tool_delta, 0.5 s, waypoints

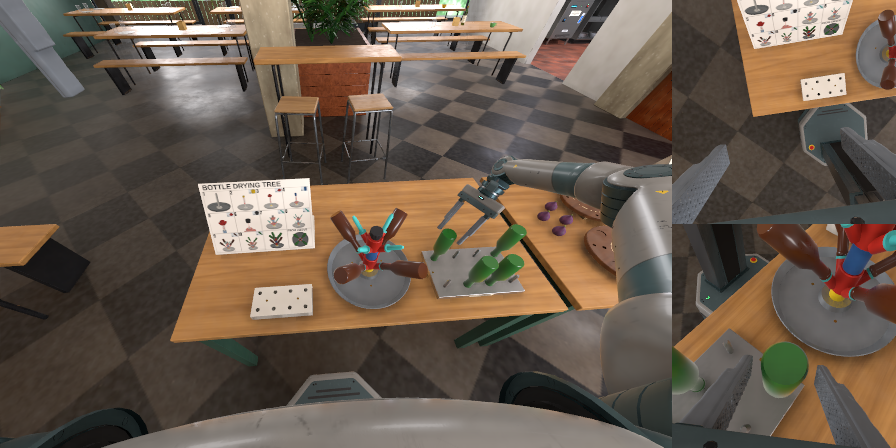R 408 636 483, -48 81 -33, -56 0 83, 72. L -385 96 289, 0 100 0, 100 0 7, 128. Base. Camera 819, 0 77 64, 100 0 0

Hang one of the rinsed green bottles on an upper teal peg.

R500500526500500500500 L500500500
